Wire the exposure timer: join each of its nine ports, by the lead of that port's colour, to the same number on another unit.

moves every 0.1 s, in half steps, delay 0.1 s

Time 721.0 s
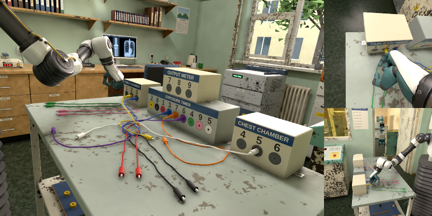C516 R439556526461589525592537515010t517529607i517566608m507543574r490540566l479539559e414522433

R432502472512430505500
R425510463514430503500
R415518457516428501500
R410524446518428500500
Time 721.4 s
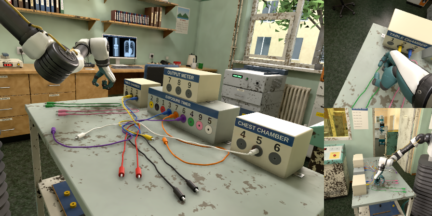C516 R426556520449586509572537558010t517529607i517566608m507543574r490540566l479539559e421517420

R409528438520430498500
R411528432524432496500
R414524430529432494500
R420520431529436494500
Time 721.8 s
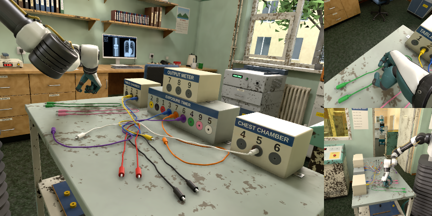C516 R408562507450586495536526590010t517529607i517566608m507543574r490540566l479539559e426510406

R427514436529444494500
R436510444526454496500
R451506460520466498500
R470504475514478499500
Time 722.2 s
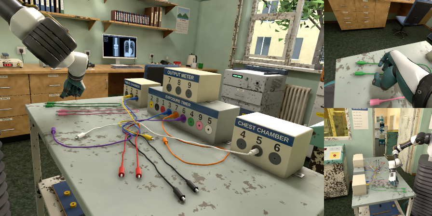C516 R394565494456590494498506600010t517529607i517566608m507543574r490540566l479539559e429502396

R485502489
hold
hold
hold
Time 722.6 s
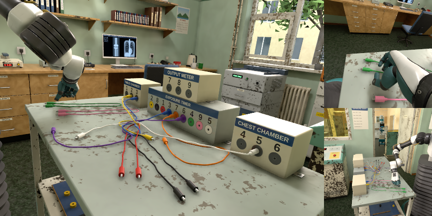C516 R390566491457590495488499599010t517529607i517566608m507543574r490540566l479539559e429500394

hold
hold
R498498504
R498498504500498500500
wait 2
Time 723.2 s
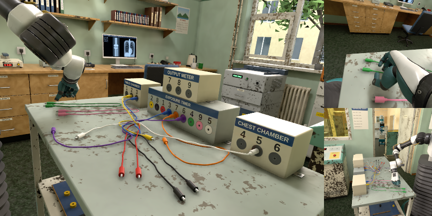C516 R390566491457590495488500599010t517529607i517566608m507543574r490540566l479539559e429500394

hold
R484508499500502500500
R468516497
R456524496498504500500
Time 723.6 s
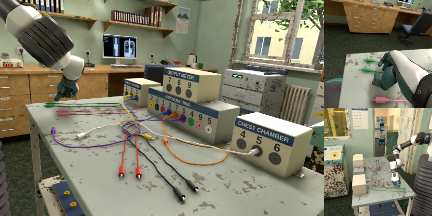C516 R388567491456590495488500599010t517529607i517566608m507543574r490540566l479539559e428502393

R456526496
R466530497500502500500
R478528500
R490522501
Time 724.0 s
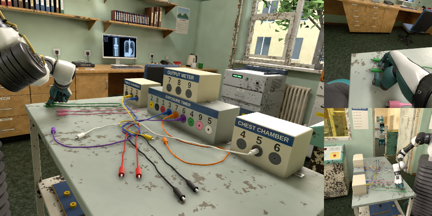C516 R381572490456590495490500599010t517529607i517566608m507543574r490540566l479539559e412518389

R496514502
R498506500
hold
hold
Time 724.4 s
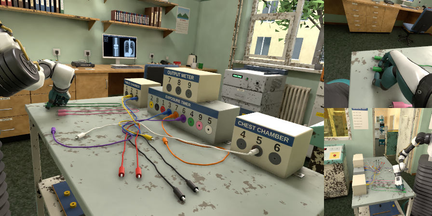C516 R380576490456590496490500599010t517529607i517566608m507543574r490540566l479539559e407522389

R498498502
hold
Rt501505500i501495500
hold
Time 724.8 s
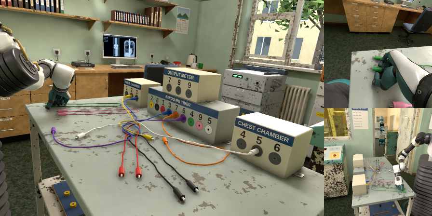C516 R380576490456590496490500599010t517529607i517566608m507543574r490540566l479539559e407522389

Ri500495500
Ri501495500
Ri500499500
Rt500501497i501495497m500500499
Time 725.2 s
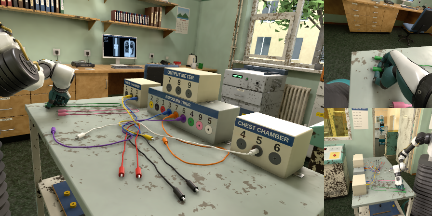C516 R380576490456590496490500599003t518533607i518560608m507543574r490540566l479539559e407522389

Rt501512492i502487492m500500497r500500498l500500498
Rt502520487i504480486r500500497
Rt503522486i505480486m500500497l501500497
Rt503523486i505479486m500500497r500500497
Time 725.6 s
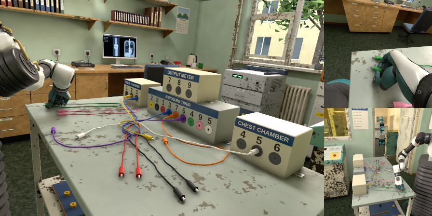C516 R380576490456590496490500599001t519535605i519557606m507543572r490540564l479539558e407522389

Rt502523486m500500497r500500497l501501497
Rt501521487i504480487m500500497
Rt501519488i504481488m500500497r500500497l500500498
Ri504481487m500500497l500500498
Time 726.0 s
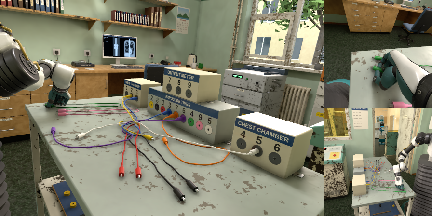C516 R380576490456590496490500599000t519535606i519557608m507543568r490540561l479540555e407522389

Rm500500497r500501497l500500498
R498494502
R500474502498502500500m500501498r500501498l500501498
R506452501494504497500
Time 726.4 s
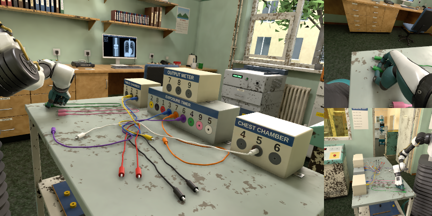C516 R380576490456590496490500599000t519535606i519557608m507543565r490541558l479540553e407521389

R532448501481514488500
R558460501468526479500m500501499r500501499l500501499
R578476505462540475500t502522486i505479485
R584486503460550475500t502523484i505478483r500502499
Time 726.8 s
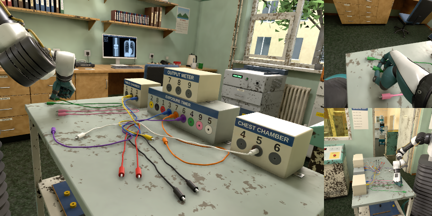C516 R389567489464592487503515599001t519535606i519557608m507545563r490542556l478541551e417514391

R584492501464558475500
R578492499470562477500
R573492494476562478500
R571492492480562478500
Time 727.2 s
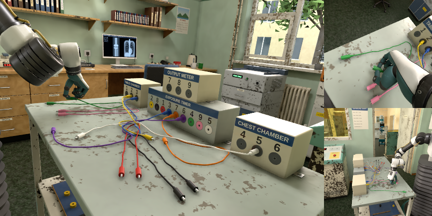C516 R404566489471593479539532586001t519536606i518557608m507545563r490543556l478542551e419515397

R571490490484564479500
R571486490488566479500
R571482488492566475500
R573478486496566474500
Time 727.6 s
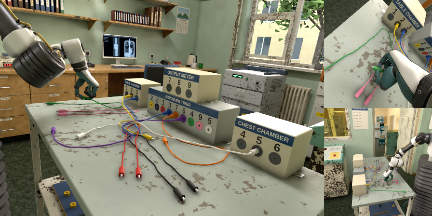C516 R419564487475595481576532557001t519536606i518558608m507545563r490543556l478542551e419517402

R577472487501566470500
R583468487505566468500
R590470486507566466500
R596474480509564465500
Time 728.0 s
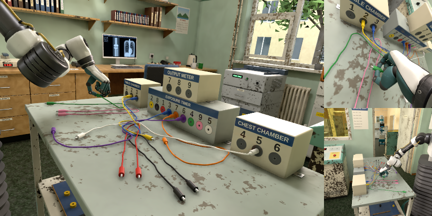C516 R437558485489599492599512511001t519536606i518558608m507545563r490543556l478542551e419517405

R599482472511564465500
R601490464513562467500t501522485
R602496455515562467500
R603496449517562467500
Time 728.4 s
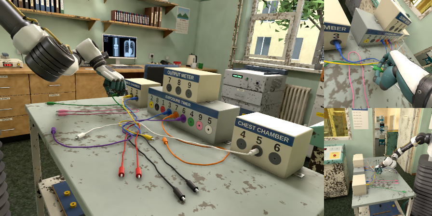C516 R456555480508600499596493473001t519536606i518558608m507545563r490543556l478542551e423513407

R603496443519558467500
R601494440519552467500
R593496442517542471500
R581496445514532475500
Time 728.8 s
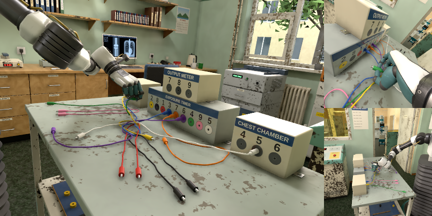C516 R478555469530595504574479436001t519536606i518558608m507545563r490543556l478542551e430504405

R562496457510520483500
R541496469507512489500
R519496484503506494500
hold
